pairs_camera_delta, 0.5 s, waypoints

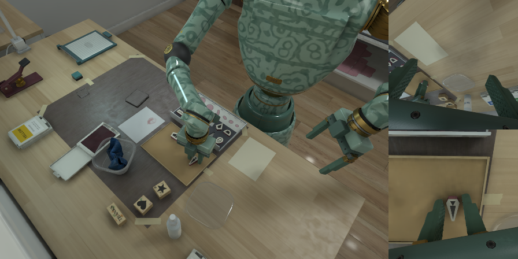R 3 94 845, -3 61 79, 88 39 -27, 27. L 333 60 686, -43 56 71, 5 80 -60, 100. Base. Camera 753, 2 -60 -80

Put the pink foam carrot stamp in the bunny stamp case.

R: position x=+0 y=-7 z=-7 rotation rx=+0.1 ry=-0.3 rz=-0.4 grip=-17 | L: position x=+0 y=+0 z=+0 | base forward=+0 left=+0 turn_left=+0.0
